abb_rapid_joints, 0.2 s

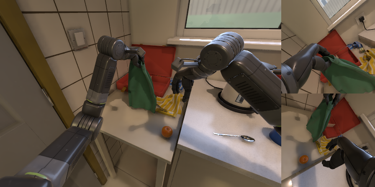R joints 91 11 -54 87 60 -93 29, 546 31 1053, 0 0 -100, 82 57 0, 46, tips 15 17 124, 24 77 125, 6 78 125, -10 40 66, -21 39 60. L joints 71 22 -13 91 26 -87 10, 667 253 1112, 45 -4 -89, -89 7 -45, 2, tips 16 -41 122, 24 -59 125, 6 -58 125, -10 -43 56, -22 -42 51. Torso joints 225. Base. Head 21 29. Camera 134 34 1330, 76 32 -57, 36 -93 -4
T_ROB_R: MoveAbsJ [90.6,11.5,-53.8,86.7,60.4,-92.8,29.0], vmax, fine, tool0;
T_ROB_R: g_MoveTo 45.8;
T_ROB_R: Set_thumb [14.7,16.5,124.4];
T_ROB_R: Set_index [23.6,77.1,125.5];
T_ROB_R: Set_middle [6.3,77.5,125.4];
T_ROB_R: Set_ring [-9.8,39.8,66.5];
T_ROB_R: Set_little [-21.0,39.3,59.8];
T_ROB_L: MoveAbsJ [71.0,21.6,-12.7,91.3,25.5,-86.6,10.0], vmax, fine, tool0;
T_ROB_L: g_MoveTo 2.2;
T_ROB_L: Set_thumb [15.8,-41.5,122.1];
T_ROB_L: Set_index [23.6,-59.2,124.9];
T_ROB_L: Set_middle [5.6,-58.2,124.5];
T_ROB_L: Set_ring [-10.0,-42.7,56.0];
T_ROB_L: Set_little [-21.8,-41.9,50.6];
Set_torso [224.9];
Set_base [0.0,0.0,0.0];
Set_head [21.2,28.7];

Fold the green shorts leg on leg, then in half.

T_ROB_R: g_MoveTo 45.7;
T_ROB_R: Set_thumb [14.7,16.7,124.4];
T_ROB_R: Set_index [23.6,76.9,125.5];
T_ROB_R: Set_middle [6.3,77.4,125.4];
T_ROB_R: Set_little [-20.7,39.3,59.9];
T_ROB_L: MoveAbsJ [74.2,21.2,-12.4,87.4,25.4,-83.2,8.4], vmax, fine, tool0;
T_ROB_L: g_MoveTo 0.0;
T_ROB_L: Set_thumb [17.1,-54.2,117.0];
T_ROB_L: Set_index [22.1,-50.4,121.8];
T_ROB_L: Set_middle [5.9,-50.7,121.3];
T_ROB_L: Set_ring [-10.1,-43.0,55.9];
T_ROB_L: Set_little [-21.4,-41.6,50.9];
